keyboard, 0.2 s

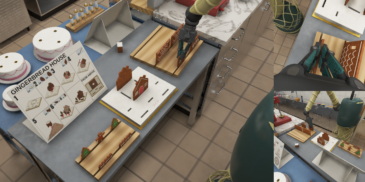R 235 982 1109, -21 93 -32, -84 0 54, 7. Camera 1082, -1 76 65, 100 1 0

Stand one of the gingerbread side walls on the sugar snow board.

> a3 r44 s3 q3
